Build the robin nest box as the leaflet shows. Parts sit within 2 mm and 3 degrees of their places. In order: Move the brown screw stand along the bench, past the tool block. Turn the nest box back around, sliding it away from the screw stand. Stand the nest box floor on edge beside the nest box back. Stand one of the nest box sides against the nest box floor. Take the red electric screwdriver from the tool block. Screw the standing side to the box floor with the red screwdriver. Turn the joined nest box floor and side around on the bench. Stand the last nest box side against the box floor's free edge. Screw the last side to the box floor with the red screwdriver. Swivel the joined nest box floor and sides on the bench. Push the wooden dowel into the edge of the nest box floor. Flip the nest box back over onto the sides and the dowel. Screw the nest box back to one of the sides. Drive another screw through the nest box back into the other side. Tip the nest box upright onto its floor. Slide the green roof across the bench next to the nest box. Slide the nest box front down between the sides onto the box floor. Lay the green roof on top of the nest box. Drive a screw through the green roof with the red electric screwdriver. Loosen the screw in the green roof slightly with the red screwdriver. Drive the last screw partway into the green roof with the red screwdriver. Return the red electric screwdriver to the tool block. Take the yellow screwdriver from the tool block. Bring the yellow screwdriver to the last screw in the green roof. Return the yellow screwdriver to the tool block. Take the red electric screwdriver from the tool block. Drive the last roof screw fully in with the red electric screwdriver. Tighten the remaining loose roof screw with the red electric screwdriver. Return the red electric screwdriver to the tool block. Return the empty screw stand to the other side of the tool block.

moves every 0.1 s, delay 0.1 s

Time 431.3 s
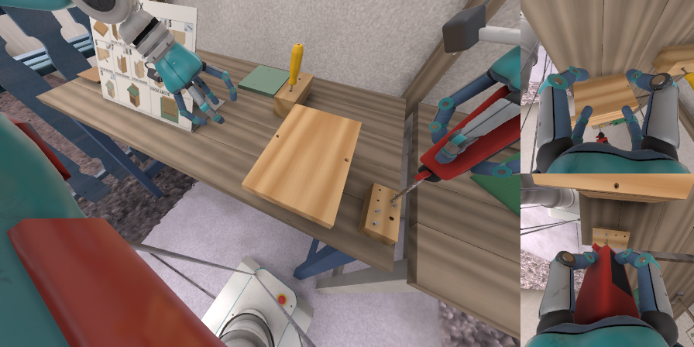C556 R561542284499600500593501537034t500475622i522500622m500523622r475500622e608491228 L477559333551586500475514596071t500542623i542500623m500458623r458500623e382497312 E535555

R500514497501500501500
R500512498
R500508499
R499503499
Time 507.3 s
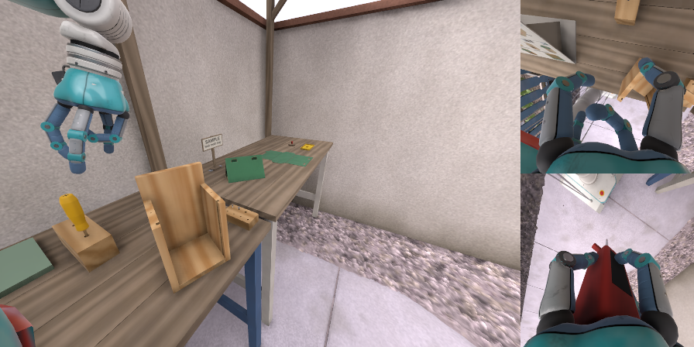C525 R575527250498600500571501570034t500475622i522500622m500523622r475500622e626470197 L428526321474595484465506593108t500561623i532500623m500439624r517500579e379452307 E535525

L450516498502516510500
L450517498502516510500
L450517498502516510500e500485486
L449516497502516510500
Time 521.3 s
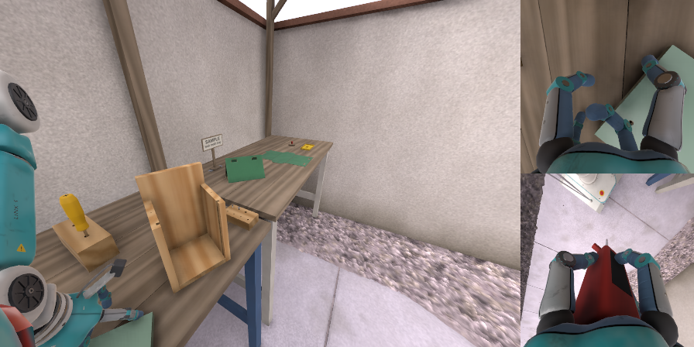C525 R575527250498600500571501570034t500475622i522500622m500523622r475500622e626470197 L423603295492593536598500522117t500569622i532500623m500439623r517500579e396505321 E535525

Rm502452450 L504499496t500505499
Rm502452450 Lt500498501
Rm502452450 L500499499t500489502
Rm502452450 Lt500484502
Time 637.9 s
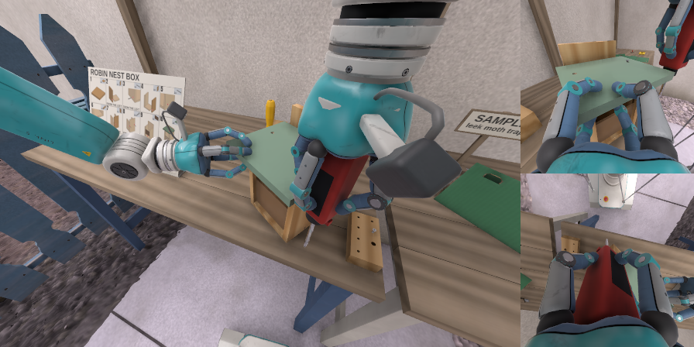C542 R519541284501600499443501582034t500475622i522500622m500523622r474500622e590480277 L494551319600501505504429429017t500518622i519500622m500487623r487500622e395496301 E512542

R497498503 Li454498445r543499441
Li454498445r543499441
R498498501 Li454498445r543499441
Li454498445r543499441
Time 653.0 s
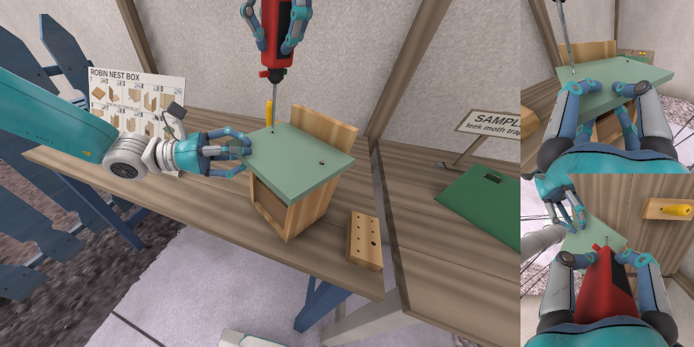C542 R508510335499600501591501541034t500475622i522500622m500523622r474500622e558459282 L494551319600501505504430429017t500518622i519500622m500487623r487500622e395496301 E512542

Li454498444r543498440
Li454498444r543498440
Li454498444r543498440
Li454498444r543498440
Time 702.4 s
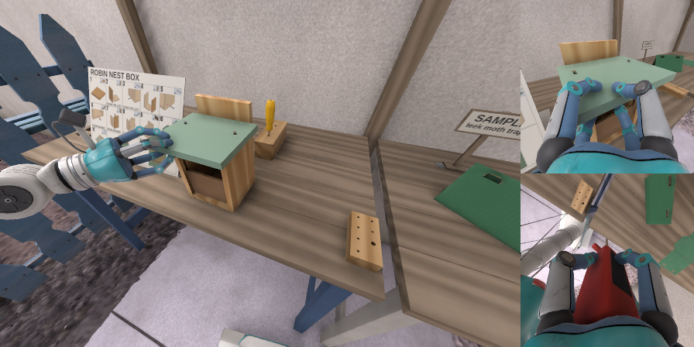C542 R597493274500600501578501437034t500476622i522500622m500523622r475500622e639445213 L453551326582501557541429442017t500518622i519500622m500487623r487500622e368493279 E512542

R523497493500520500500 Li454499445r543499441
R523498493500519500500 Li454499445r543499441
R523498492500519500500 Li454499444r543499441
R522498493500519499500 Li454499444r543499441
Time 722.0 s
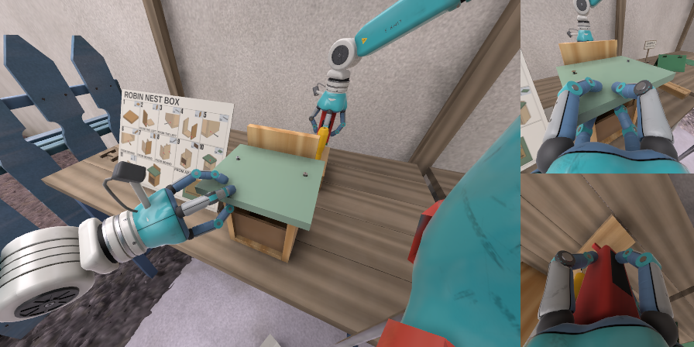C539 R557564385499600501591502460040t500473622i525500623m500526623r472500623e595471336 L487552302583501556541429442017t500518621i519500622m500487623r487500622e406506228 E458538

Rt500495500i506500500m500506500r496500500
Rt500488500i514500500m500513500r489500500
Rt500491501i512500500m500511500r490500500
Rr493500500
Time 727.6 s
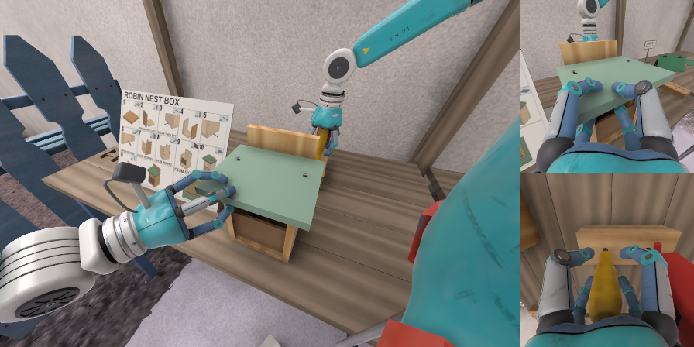C539 R548569366500600500593500536052t500467623i532500623m500532623r467500623e597471335 L487553302583501556541429442017t500518621i519500622m500487623r487500622e407506228 E458538

hold
R500500499
hold
R501501499
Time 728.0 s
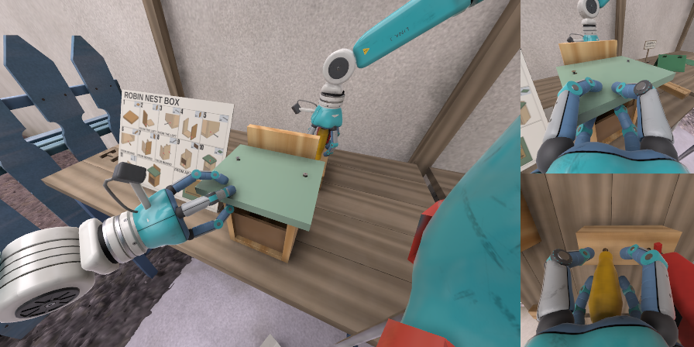C539 R548569366500600500593500536052t500467623i532500623m500532623r467500623e597471335 L487553302583501556541429442017t500518621i519500622m500487623r487500622e407506228 E458538

R501501499
R501501499
R500501500
R500501500
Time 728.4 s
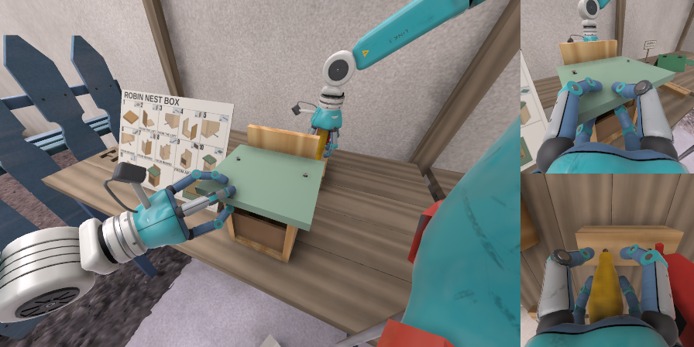C539 R548570366500600500593500536052t500467623i532500623m500532623r467500623e596471335 L487553302583501556541429442017t500518621i519500622m500487623r487500622e407506228 E458538

R501501499
R501501499
R501501499
R500501499
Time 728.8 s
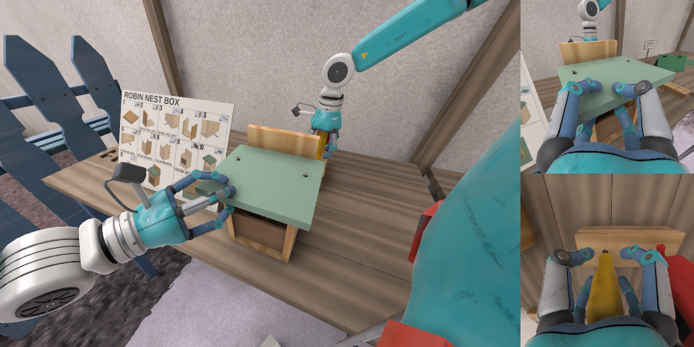C539 R548571366500600500593500536052t500467623i532500623m500532623r467500623e596472335 L487553302583501556541429442017t500518621i519500622m500487623r487500622e407506228 E458538

hold
hold
R501499500
hold
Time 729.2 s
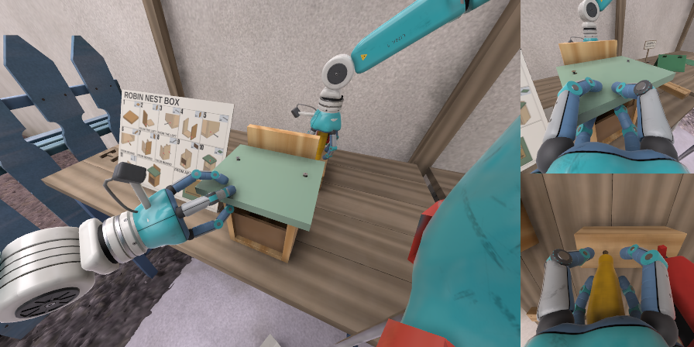C539 R548571366500600500593500536052t500467623i532500623m500532623r467500623e596472335 L487553302583501556541429442017t500518621i519500622m500487623r487500622e407506228 E458538

hold
hold
Rt500504500i496500500m500496500r504500500
Rt500505500i495500500m500495500r505500500
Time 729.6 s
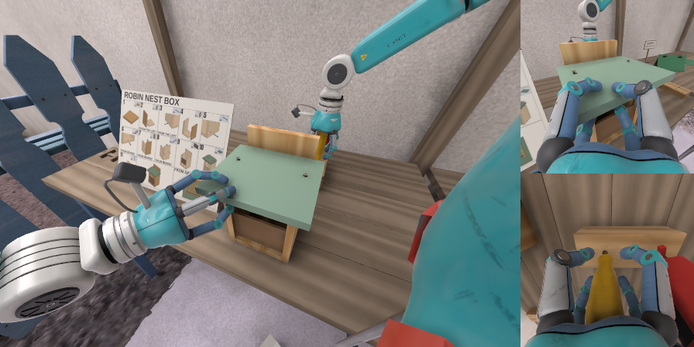C539 R548572366500600500593500536052t500467623i532500623m500532623r467500623e596472335 L487553302583501556541429442017t500518621i519500622m500487623r487500622e407506228 E458538

Rt500505500i495500500m500495500
Rt500505500i495500500m500495500r505500500
Rt500505500i495500500m500495500r505500500
Rt500505500i495500500m500495500r505500500
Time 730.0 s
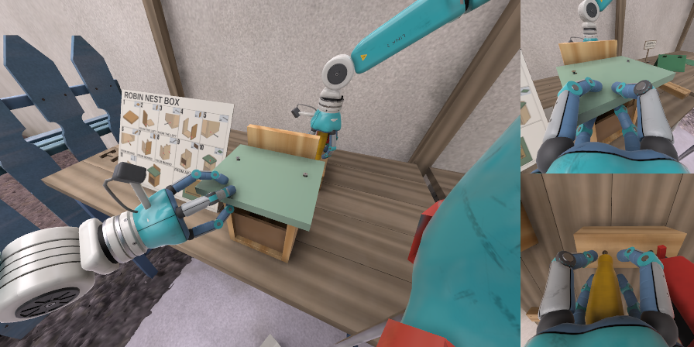C539 R548572366500600500593500536038t500475623i526500623m500526623r474500623e596472335 L487553302583501556541429442017t500518621i519500622m500487623r487500622e407506228 E458538

Rt500505500i495500500m500495500r505500500
Rt500505500i495500500m500495500r505500500
Rt500505500i495500500m500495500r505500500
Rt500505500i495500500m500495500r505500500
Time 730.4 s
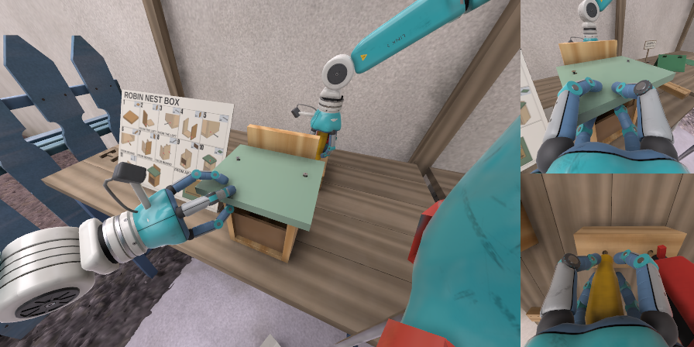C539 R548571366500600500593500536026t500481623i520500623m500520623r479500623e596472335 L487553302583501556541429442017t500518621i519500622m500487623r487500622e407506228 E458538

Rt500505500i495500500m500494500r505500500
Rt500500499i495500500m500494500r503500500
Rt500499500i495500500m500494500r500500499
Ri495500500m500499500
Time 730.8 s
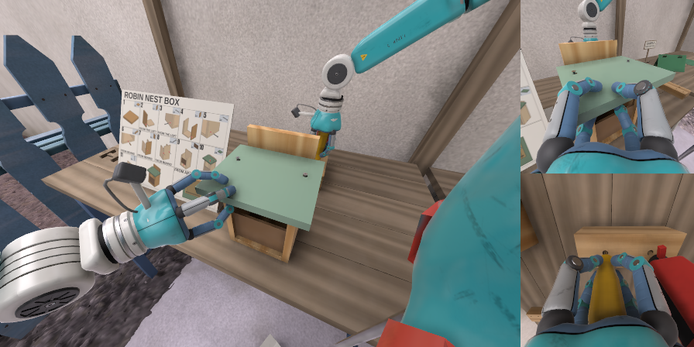C539 R548571366500600500593500536020t500482623i516500623m500516624r481500624e596472335 L487553302583501556541429442017t500518621i519500622m500487623r487500622e407506228 E458538

Rt500508497i489500495m500488494r513500495
Rt500525485i469500477m500468476r534500478
Rt500532476i461500462m500460461r542500463
Ri463500464m500462464r541500464
Rr541500463
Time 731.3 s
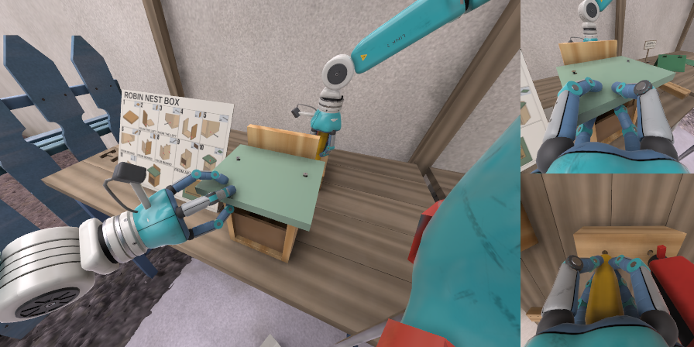C539 R548572366500600500593500536016t500483623i512500622m500512622r482500623e596472335 L487553302583501556541429442017t500518621i519500622m500487623r487500622e407506228 E458538

Rt500531476i464500465m500462464r542500462
Rt500531474i463500463m500462462r542500460
Rt500526482i469500474m500468473r536500472
Rt500510495i488500493m500487493r514500493
Rt500499500i501500500m500501500r499500500
Rt500498500i502500500m500502500r498500500
Rt500497500i503500500m500503500r497500500
Rt500497500i503500500m500503500r497500500
Rt500490500i514500501m500514501r490500500
Rt500492500r492500500
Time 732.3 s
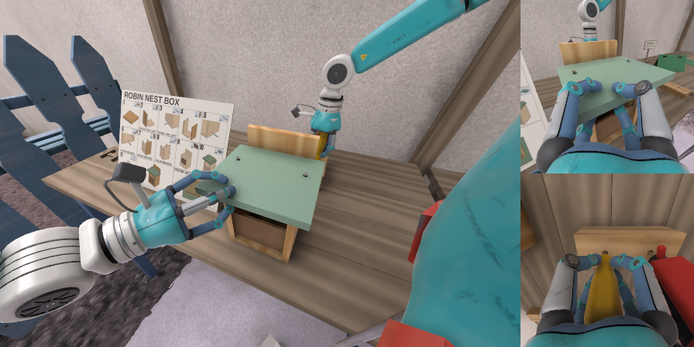C539 R548571366500600500593500536027t500477623i517500622m500518623r477500623e596472335 L487553302583501556541429442017t500518621i519500622m500487623r487500622e407506228 E458538

Rt500495500r495500500
hold
hold
hold
hold
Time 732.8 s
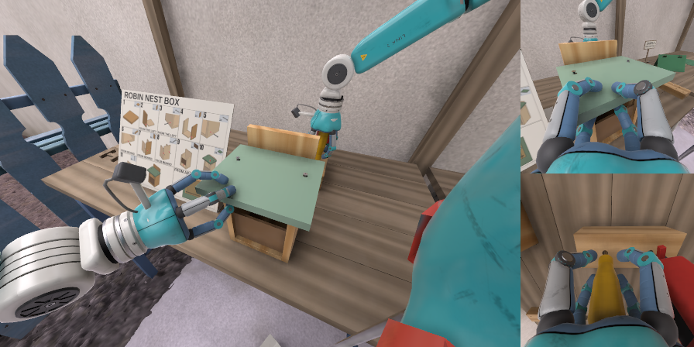C539 R548572366500600500593500536042t500472623i527500623m500528623r472500623e596472335 L487553302583501556541429442017t500518621i519500622m500487623r487500622e407506228 E458538

hold
R500496499
R500493498
R500489498
R501487498
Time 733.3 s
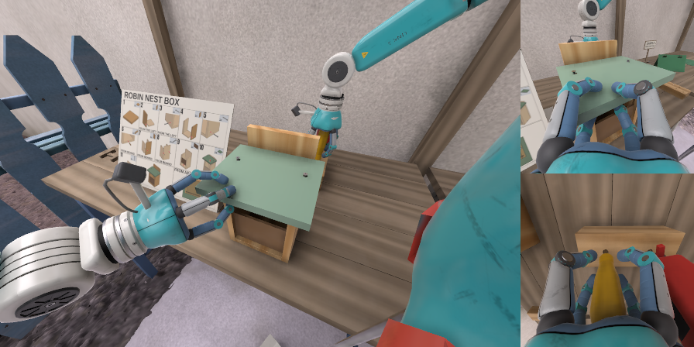C539 R548569366500600500593500536042t500472623i528500623m500528623r472500623e597471335 L487553302583501556541429442017t500518621i519500622m500487623r487500622e407506228 E458538

R500486498
R500486497
R500488498
R500491499
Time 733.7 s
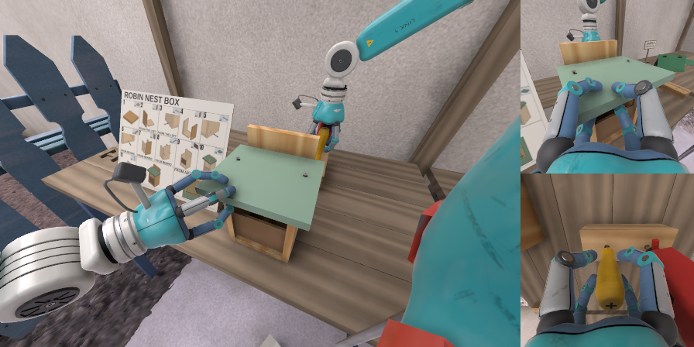C539 R548564365500600500593500536042t500472623i528500623m500528623r472500623e598468334 L487553302583501556541429442017t500518621i519500622m500487623r487500622e407506228 E458538

R500495499
hold
hold
hold
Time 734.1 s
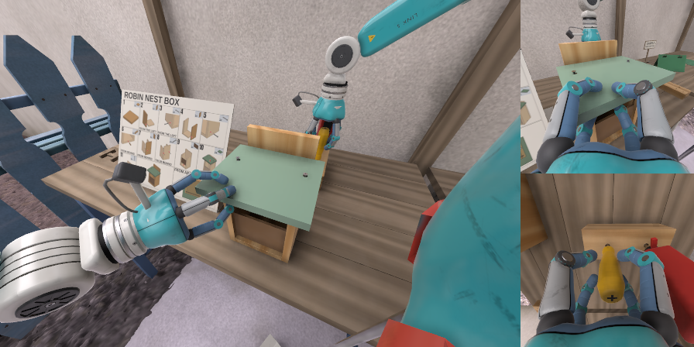C539 R547563365500600500593500536042t500472623i528500623m500528623r472500623e598468334 L487553302583501556541429442017t500518621i519500622m500487623r487500622e407506228 E458538

hold
hold
R501499500
hold
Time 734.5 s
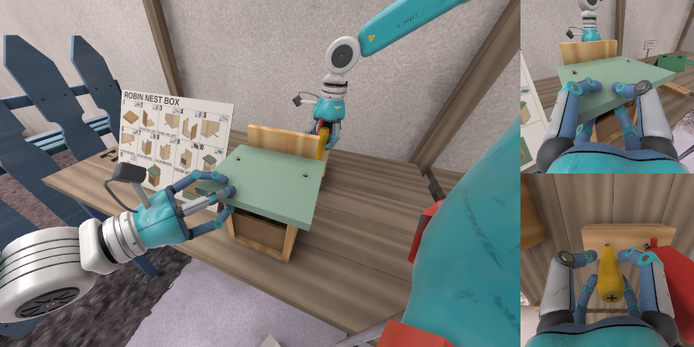C539 R548563365500600500593500536042t500472623i528500623m500528623r472500623e598468334 L487553302583501556541429442017t500518621i519500622m500487623r487500622e407506228 E458538

hold
hold
Rt500505500i495500500m500495500r505500500
hold
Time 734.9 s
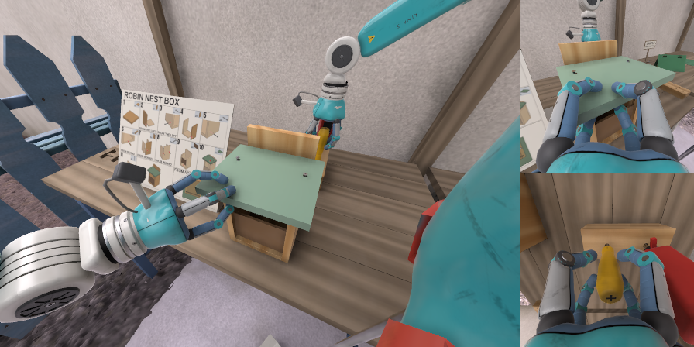C539 R548563365500600500593500536041t500473623i527500623m500527623r473500623e598468334 L487553302583501556541429442017t500518621i519500622m500487623r487500622e407506228 E458538

Rt500505500i495500500m500494500r505500500
Rt500505500i495500500m500494500r505500500
Rt500505500i495500500m500494500r505500500
Rt500505500i495500500m500494500r505500500
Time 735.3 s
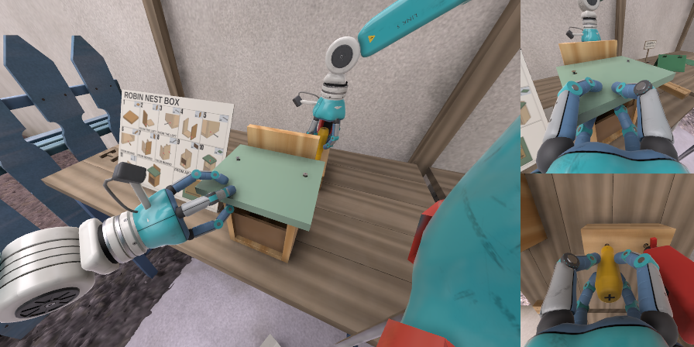C539 R548563365500600500593500536029t500479623i522500623m500521624r478500623e598468334 L487553302583501556541429442017t500518621i519500622m500487623r487500622e407506228 E458538

Ri495500500m500494500r505500500
Rt500508496i488500495m500487494r512500495
Rt500525484i466500476m500465474r534500476
Rt500536469i455500452m500454450r545500452
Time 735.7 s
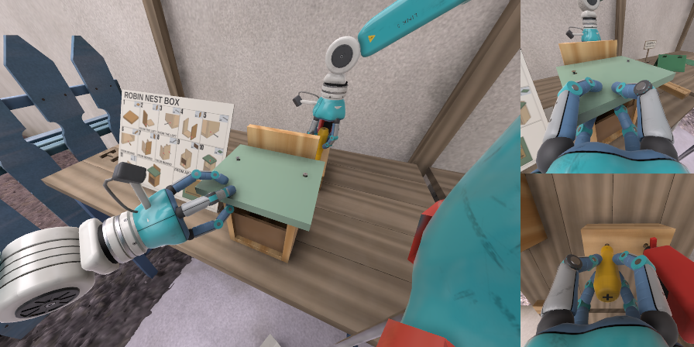C539 R548563365500600500593500536022t500482623i518500623m500518623r482500623e598468334 L487553302583501556541429442017t500518621i519500622m500487623r487500622e407506228 E458538

Rt500538464i454500445m500454443r546500445
Rt500537465i455500446m500454444r545500446
Ri455500447m500454445r545500447
Rt500536466i455500448r545500448
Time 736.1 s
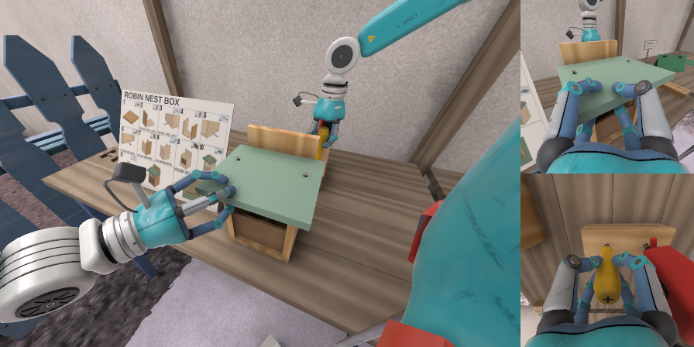C539 R548563365500600500593500536020t500483622i517500622m500517622r483500622e598468334 L487553302583501556541429442017t500518621i519500622m500487623r487500622e407506228 E458538

Rt500536467
R500496499
R500493499
R500488499
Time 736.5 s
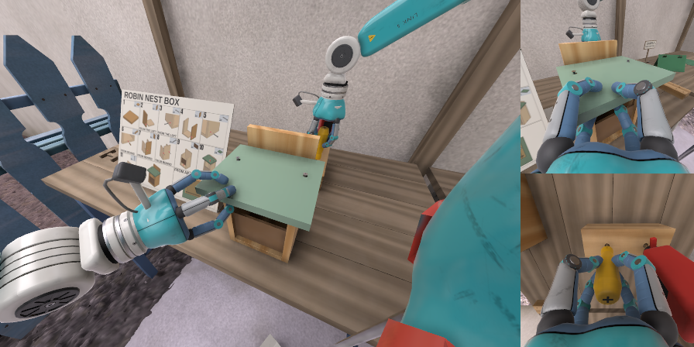C539 R548562365500600500593500536020t500483622i517500622m500517622r483500622e599467334 L487553302583501556541429442017t500518621i519500622m500487623r487500622e407506228 E458538

R501482499
R501476499
R500470499
R500468499
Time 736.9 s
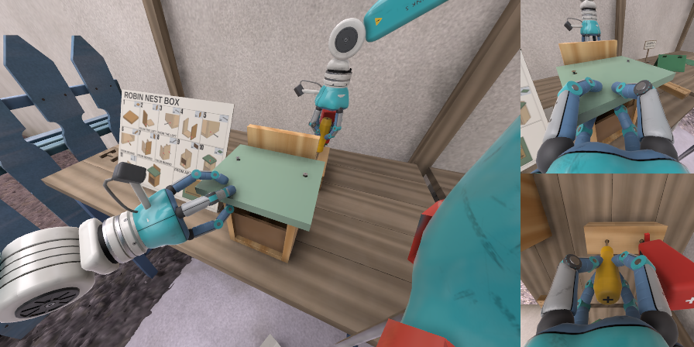C539 R548555365500600500593500536020t500483622i517500622m500517622r483500622e600464332 L487553302583501556541429442017t500518621i519500622m500487623r487500622e407506228 E458538

R501467499
R500465499
R500462499
R501458499
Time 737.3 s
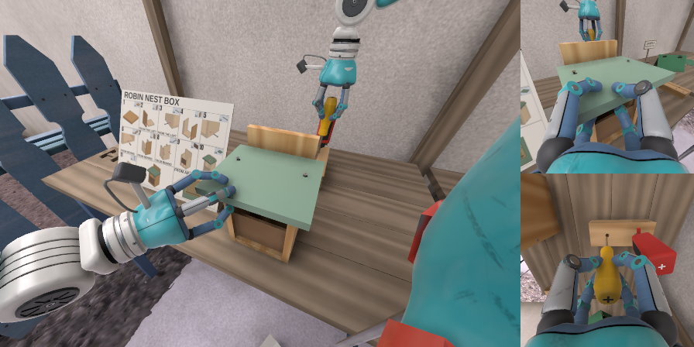C539 R548541365500600500593500536020t500483622i517500622m500517622r483500622e603458329 L487553302583501556541429442017t500518621i519500622m500487623r487500622e407506228 E458538

R501454499
R498451497
R494450495
R488453491
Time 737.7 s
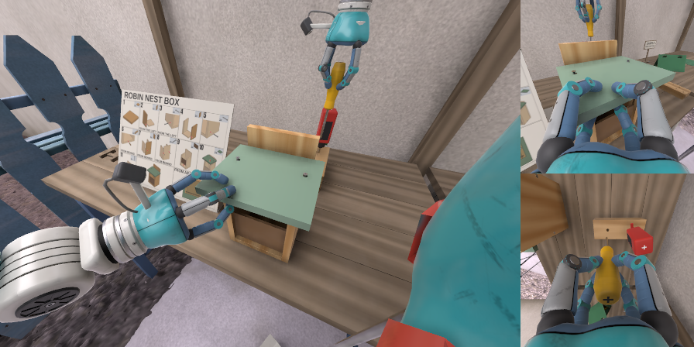C539 R546519365500600500593500536020t500483622i517500622m500517622r483500622e606451325 L487553302583501556541429442017t500518621i519500622m500487623r487500622e407506228 E458538

R481456487
R475459483
R470462480e485494509
R467467478499500500500
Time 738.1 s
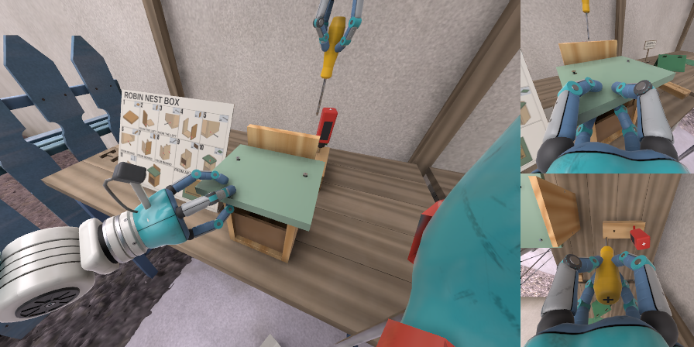C539 R536501358500600500593500536020t500483622i517500622m500517622r483500622e602448328 L487552302583501556541429442017t500518621i519500622m500487623r487500622e406506228 E458538

R465471476
R464479474
R462485471
R460491469
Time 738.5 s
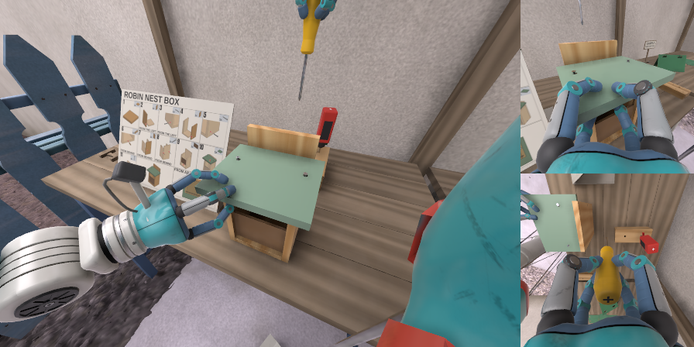C539 R520492348500600500593500535020t500483622i517500622m500517622r483500622e591447334 L487552302583501556541429442017t500518621i519500622m500487623r487500622e406506228 E458538

R459495468
R459499467
R459499467e458497510
R462502470
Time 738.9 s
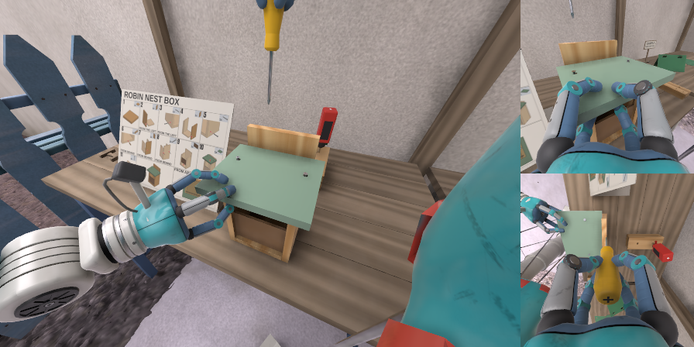C539 R502491334500600500593500536020t500483622i517500622m500517622r483500622e573447340 L487552302583501556541429442017t500518621i519500622m500487623r487500622e406506228 E458538

R468506473
R476513479
R484519485
R491522489
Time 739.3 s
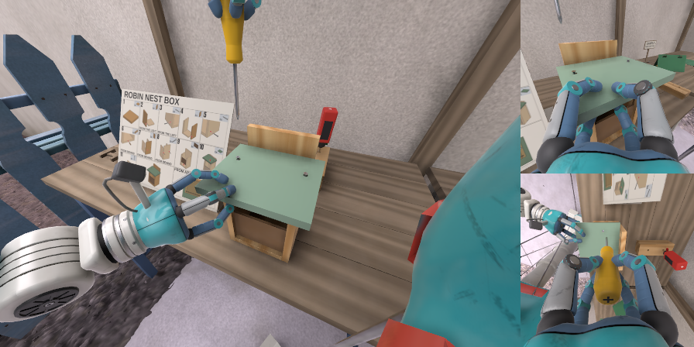C539 R491496326500600500593500536020t500483622i517500622m500517622r483500622e563448342 L487552302583501556541429442017t500518621i519500622m500487623r487500622e407506228 E458538

R497522493
R499518495
R500512497
R500506498
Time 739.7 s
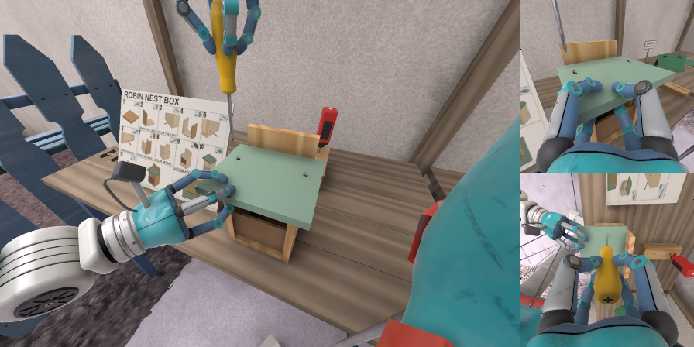C539 R489505324500600500593500536020t500483622i517500622m500517622r483500622e559453343 L487552302583501556541429442017t500518621i519500622m500487623r487500622e406506228 E458538

R501502499
Lt500465469i454500445m500544440r543500446
hold
hold
R501500499500502500500
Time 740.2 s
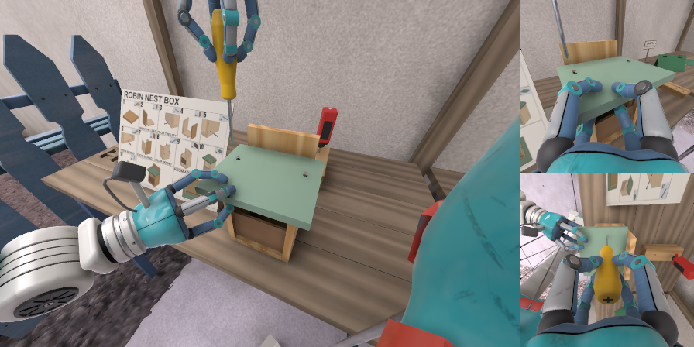C539 R489506324500600500593500536020t500483622i517500622m500517622r483500622e559453343 L487552302583501556541429442017t500518621i519500622m500487623r487500622e406506228 E458538

R502503499500504499500
R502507500500506499500
R502509500500508499500
R503508500500507499500t500536468m500454444
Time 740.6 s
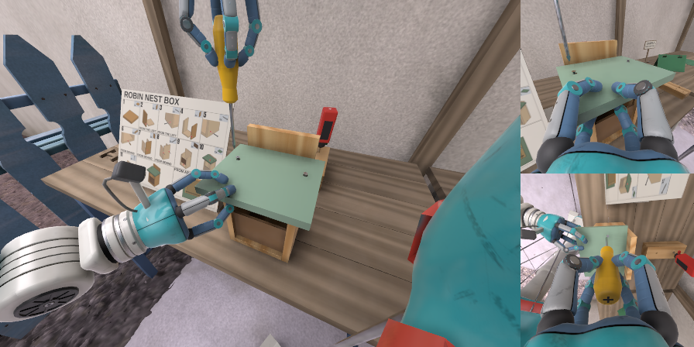C539 R489509324501600500596499529020t500483622i517500622m500517622r483500622e559455344 L487552302583501556541429442017t500518621i519500622m500487623r487500622e406506228 E458538

R502505499500505499500
R501502499
hold
hold
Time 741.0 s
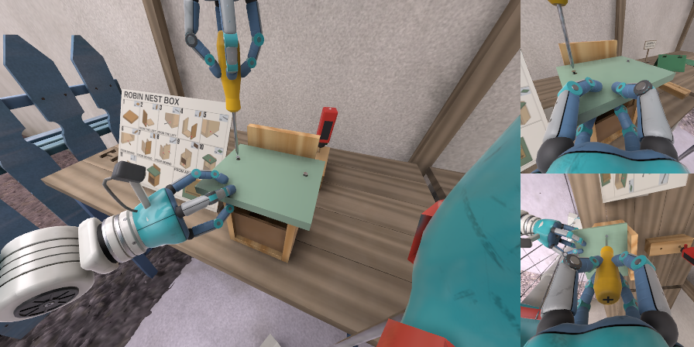C539 R490511324502600499597498523020t500483622i517500622m500517622r483500622e559456344 L487552302583501556541429442017t500518621i519500622m500487623r487500622e406506228 E458538

hold
R501499499
R501500499501501500500
R501500499
R501500499
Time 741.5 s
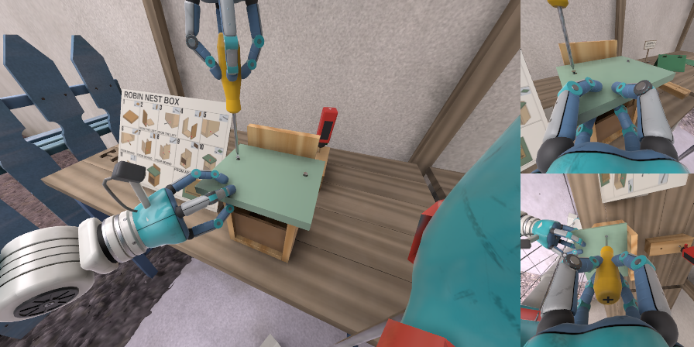C539 R490512324502600500598498522020t500483622i517500622m500517622r483500622e559456344 L487552302583501556541429442017t500518621i519500622m500487623r487500622e406506228 E458538

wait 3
R500499499
hold
R501500499
R501500499
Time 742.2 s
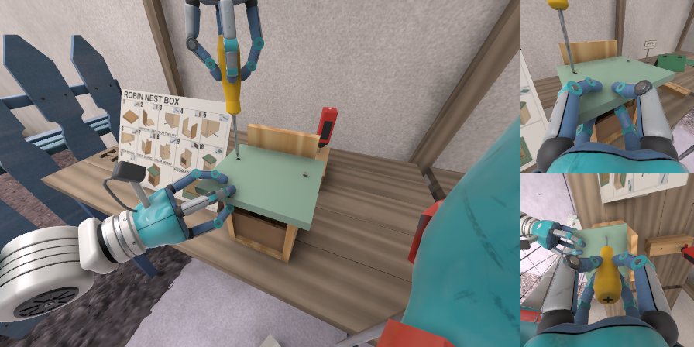C539 R490512324502600500597498522020t500483622i517500622m500517622r483500622e559456344 L487552302583501556541429442017t500518621i519500622m500487623r487500622e406506228 E458538

R501501499
hold
R501501499
hold
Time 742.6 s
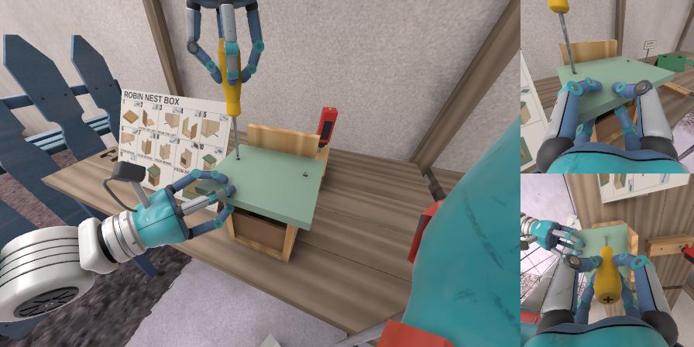C539 R490513324502600500597498522020t500483622i517500622m500517622r483500622e559456344 L487552302583501556541429442017t500518621i519500622m500487623r487500622e406506228 E458538

R501500499
R501498499
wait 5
R501500499
R501503499
R501506499
R501508499
R501511499
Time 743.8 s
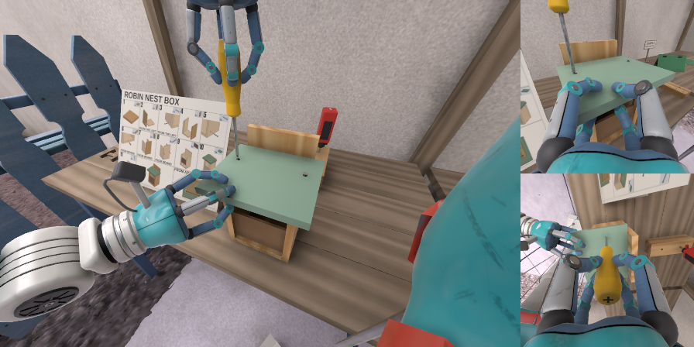C539 R490513324501600501597499522020t500483622i517500622m500517622r483500621e559457344 L487552302583501556541429442017t500518621i519500622m500487623r487500622e406506228 E458538

R502513500t500536467m500454446
R502514500
R503515500
hold
hold
